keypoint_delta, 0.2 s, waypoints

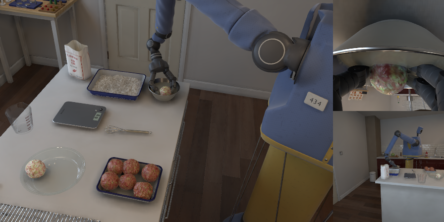R 47 943 1349, 27 67 -69, 93 1 37, 52, tips 0 -37 177, 15 36 178, -15 38 178. Base. Camera 1890, 4 62 78, 100 -6 0

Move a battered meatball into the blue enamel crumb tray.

R501488500512504509485504498t500506499i500497499m500496499 B500500500
